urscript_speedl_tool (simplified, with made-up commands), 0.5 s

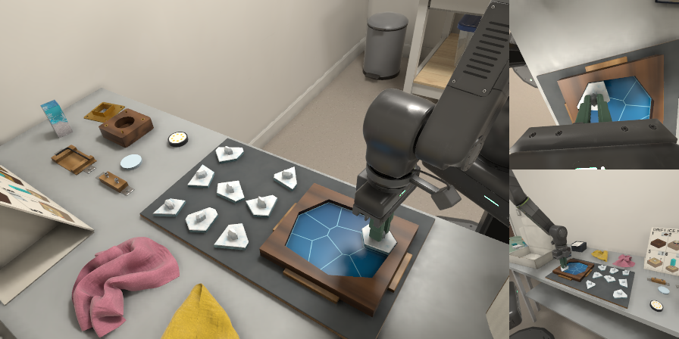R 160 537 418, 0 100 0, -71 0 -70, 11. Base. Camera 1386, -7 67 74, 100 10 0

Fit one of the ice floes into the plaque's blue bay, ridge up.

speedl(in_tool([-0.001, -0.001, 0.003, 0.00, 0.00, 0.00]), a=5)
rq_move(197)
set_base([0.000, 0.000, 0.000])
